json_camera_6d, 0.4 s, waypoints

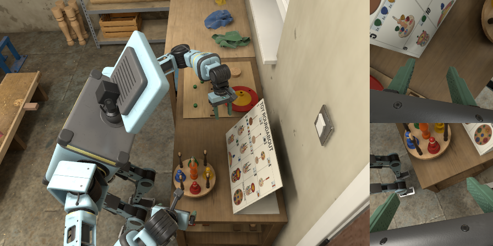R -27 299 960, 17 10 98, 97 15 -19, 110. L 176 -39 1300, 15 79 60, -94 30 -17, 52. Base. Camera 1190, -6 -62 -78
{"right": {"position": [-0.027, 0.299, 0.960], "rotation": [0.166, -0.984, 0.070, 0.971, 0.150, -0.186], "gripper": 0.110}, "left": {"position": [0.176, -0.039, 1.300], "rotation": [0.314, 0.534, -0.785, -0.938, 0.304, -0.168], "gripper": 0.052}, "base": [0.000, 0.000, 0.000]}

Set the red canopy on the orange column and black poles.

{"right": {"position": [-0.027, 0.298, 0.960], "rotation": [0.165, -0.984, 0.070, 0.971, 0.150, -0.185], "gripper": 0.110}, "left": {"position": [0.246, -0.135, 1.395], "rotation": [0.464, 0.429, -0.775, -0.860, 0.428, -0.278], "gripper": 0.052}, "base": [0.000, 0.000, 0.000]}
